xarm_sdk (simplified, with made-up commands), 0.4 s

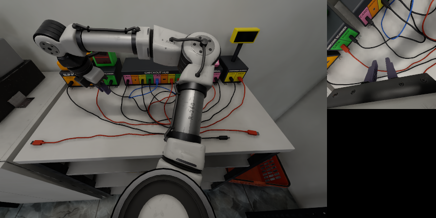R 646 242 96, 26 -14 -96, -49 -87 -1, 23. Base. Head 0 49. Camera 248 0 428, 66 0 -75, 0 -100 0
arm.set_servo_cartesian([646.2, 242.3, 95.7, -179.4, -17.1, -29.8])
arm.set_gripper_position(181)
base.move(0.0, 0.0, 0.0)
head.move(-0.1, 48.6)

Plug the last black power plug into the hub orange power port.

arm.set_servo_cartesian([610.8, 141.0, 96.7, -179.8, -17.1, -40.9])
base.move(0.2, 0.1, 0.0)
head.move(-0.1, 48.5)
